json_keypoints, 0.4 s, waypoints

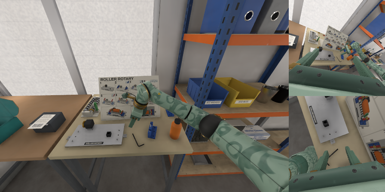R 577 -58 109, 13 34 -93, 94 -33 1, 53. L 393 361 366, 70 -66 -26, -55 -74 39, 110. Base. Head -14 32. Camera 162 -22 524, 83 -21 -52, -25 -97 0
{"right": {"points": [561.5, -99.1, 220.8, 542.4, -46.3, 108.6, 611.8, -70.4, 109.5]}, "left": {"points": [308.5, 440.2, 397.1, 356.9, 312.7, 391.2, 428.4, 408.5, 340.1]}, "base": [0.0, 0.0, 0.000], "head": [-0.252, 0.550]}

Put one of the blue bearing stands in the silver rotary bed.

{"right": {"points": [551.1, -163.6, 244.4, 509.9, -97.3, 132.5, 628.8, -150.0, 133.1]}, "left": {"points": [308.2, 440.2, 397.2, 356.6, 312.7, 391.3, 428.2, 408.5, 340.3]}}
